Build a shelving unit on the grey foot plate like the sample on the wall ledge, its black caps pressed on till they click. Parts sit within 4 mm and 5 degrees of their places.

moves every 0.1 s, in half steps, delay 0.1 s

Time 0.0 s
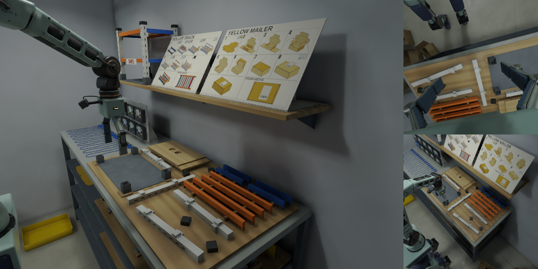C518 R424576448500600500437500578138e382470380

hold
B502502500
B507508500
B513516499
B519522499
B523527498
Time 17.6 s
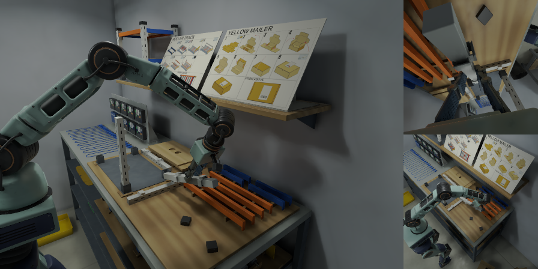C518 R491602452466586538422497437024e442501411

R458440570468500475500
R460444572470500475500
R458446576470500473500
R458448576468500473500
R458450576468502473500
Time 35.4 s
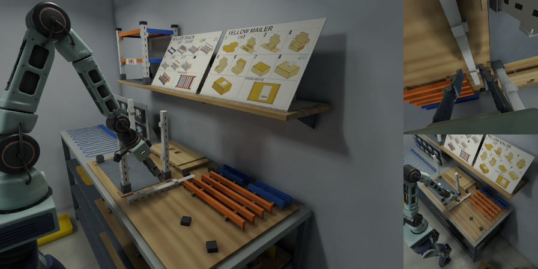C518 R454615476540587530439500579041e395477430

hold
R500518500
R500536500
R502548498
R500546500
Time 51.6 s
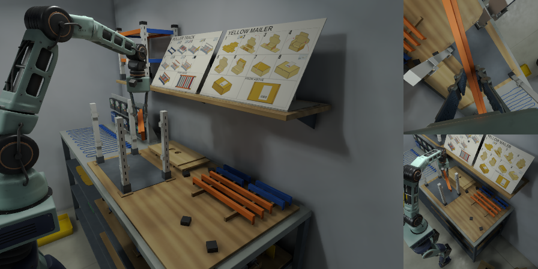C518 R431565513498600504404499471023e396477431

R447570587498462496500
R455570582500466498500
R466568573500472498500
R491562555500484498500
R511546533500494500500
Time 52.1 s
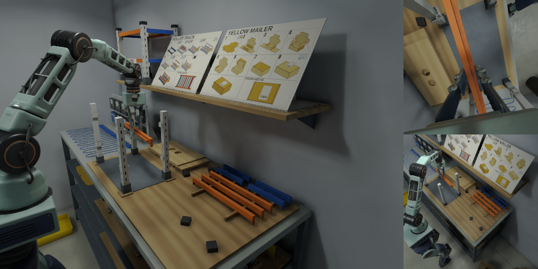C518 R420587536500600499419500442023e399493455

R513524513
R506506503502500500500
hold
hold
hold
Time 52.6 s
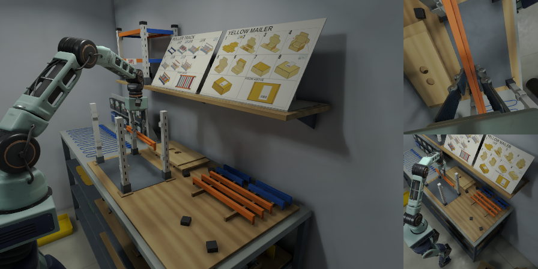C518 R422590538500600500419500441023e400495457

hold
R506502503500502500500
R513504507500504500500
R517504513500504500500
R517500515500506500500
R513500515
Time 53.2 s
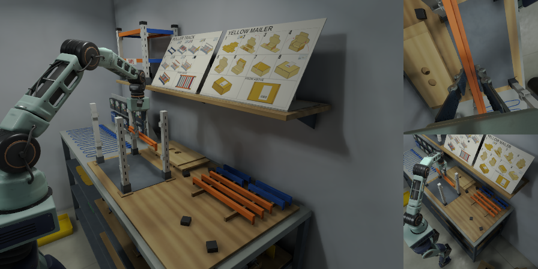C518 R424591540500600500418500443023e401497458

R507500513
R505498514
R503498512502498498500
R505498510502496500500
R509498507500494500500
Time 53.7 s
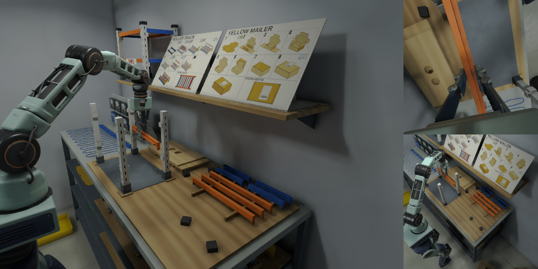C518 R426591543500600500417500444023e402501461

R511500507500492500500
R510504505502492500500
R508512501502494500500
R506520499500496500500
R504526500
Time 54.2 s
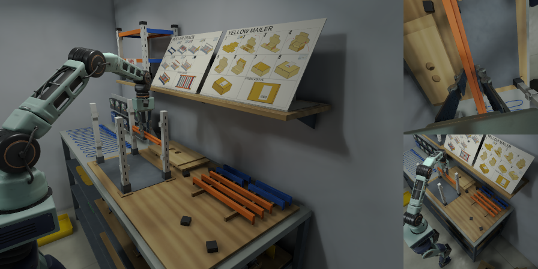C518 R429593545500600501421501439023e404504463

R500526500
R500524500
R500522500
R500520500
R500516500
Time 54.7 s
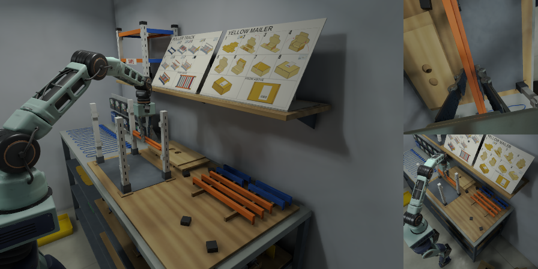C518 R429600545500600500421500438023e405506464

R500508500
hold
R500502500
hold
R500504500500500500510
R500504500500500500506
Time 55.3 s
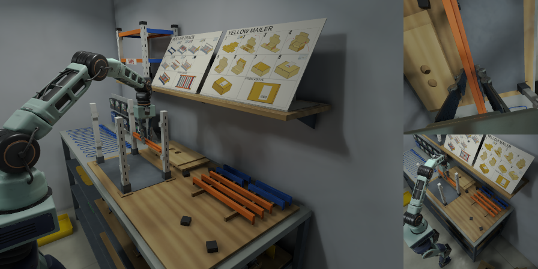C518 R429601545500600500421500438025e405506464

hold
hold
R500494500500500500509
R500472500
R501452490500500500506
R506450449502498496500
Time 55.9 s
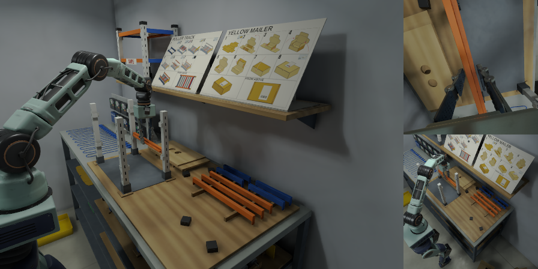C518 R429599545500600500421500438038e405505464

R510462407503498494500
R518472380503498492500
R521484370503498492500
R527498369501498490500
R535506370501498488500
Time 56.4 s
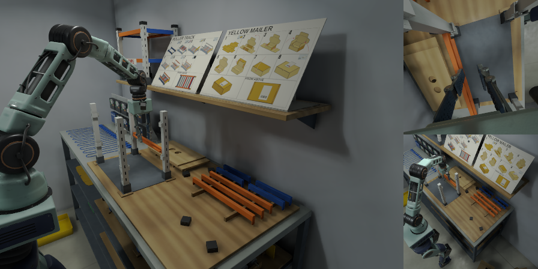C518 R433590521506600504423507437036e401485443

R546514380499498488500
R562522384497500488500
R584526404493500489500
R602526423491500491500
R615530438489500491500
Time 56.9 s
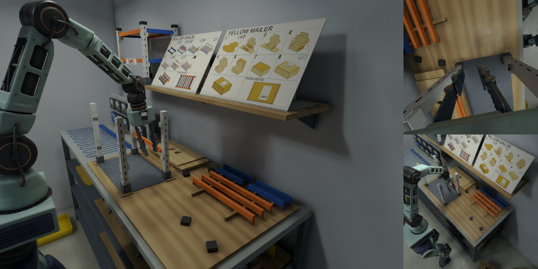C518 R451595487519598503425516436036e399476425

R618534446489500491500
R618538450491502491500
R618540450491504493500
R612540454491504493500
R607540461491504493500
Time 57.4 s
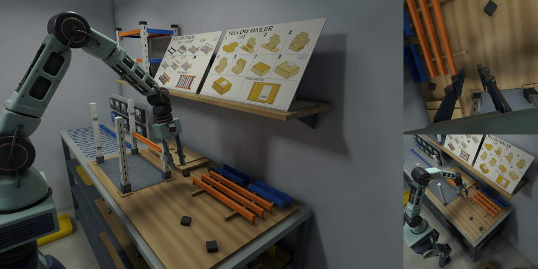C518 R483605472524597494425515436036e415485431

R598536467491504493500e549544528
R596532470491504493500
R590528474491504493500
R586528472491506493500
R571524480493504493500
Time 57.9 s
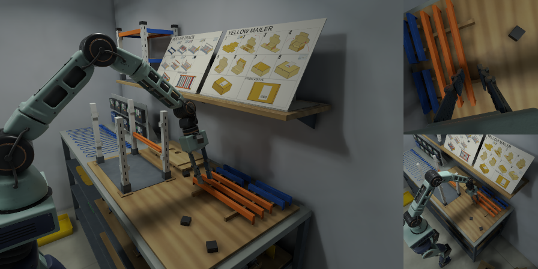C518 R509614463529595485423513438036e429499436

R553518485495502494500
R529508491
R510502497498500498500
hold
hold
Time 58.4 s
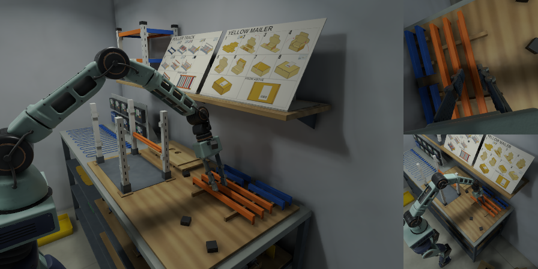C518 R519617460531593481422513439036e433503438

hold
hold
R500514502498500502500
R502528502497500506500
R502536502493500511500
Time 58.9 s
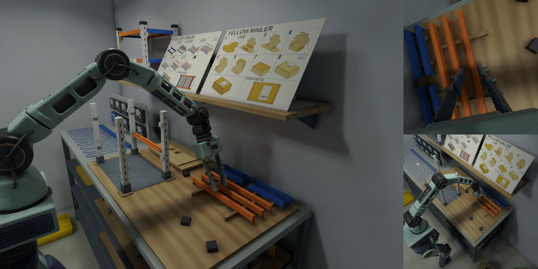C518 R519620461529593479422511438036e435506439

R502534500493500511500
R502532502493500511500
R502526502493500509500
R500516500
R498506500498500502500
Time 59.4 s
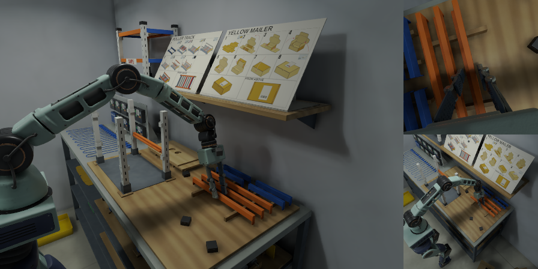C518 R519627461521594473421500438036e440515441

hold
R500500500500500500476
hold
hold
hold
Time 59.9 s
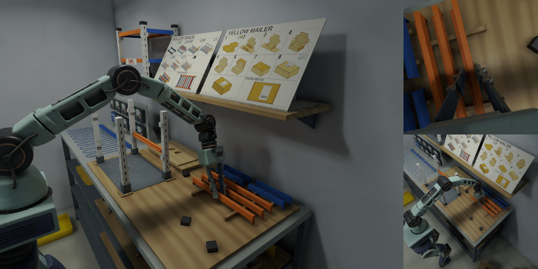C518 R519627461521594473421500438023e440516441

hold
hold
hold
hold
R483482493500498502500
R461464485498496504500
